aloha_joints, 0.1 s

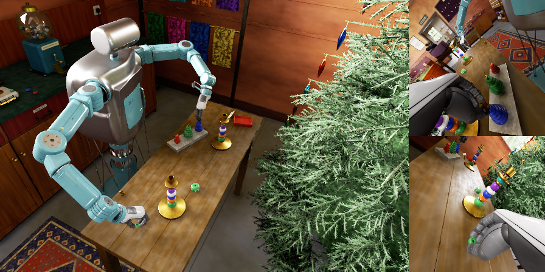R joints 91 91 -115 74 142 -49 -85, 375 -569 56, 0 -1 -100, 76 65 -1, 11, tips 16 33 124, 24 59 125, 6 59 124. L joints 98 43 -106 95 119 -48 -52, 476 126 130, 0 0 -100, -1 100 0, 13, tips 21 -31 125, 24 -62 126, 6 -55 122. Torso joints 319. Base. Camera 704 -1074 1010, -12 76 -64, 98 21 6
[1.716, 0.748, -1.851, 1.659, 2.084, -0.836, -0.914, 0.13, 0.021, -0.031, 0.125, 0.024, -0.062, 0.126, 0.006, -0.055, 0.122, 1.596, 1.581, -2.012, 1.297, 2.478, -0.851, -1.482, 0.12, 0.016, 0.033, 0.124, 0.024, 0.059, 0.125, 0.006, 0.059, 0.124, 0.319, 0.000, 0.000, 0.000]

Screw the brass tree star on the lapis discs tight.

[1.722, 0.746, -1.848, 1.657, 2.089, -0.847, -0.911, 0.27, 0.018, -0.023, 0.125, 0.024, -0.072, 0.126, 0.006, -0.066, 0.124, 1.553, 1.656, -1.914, 1.607, 2.242, -0.720, -1.194, 0.00, 0.017, 0.040, 0.122, 0.023, 0.054, 0.123, 0.006, 0.056, 0.123, 0.323, 0.000, 0.000, 0.000]
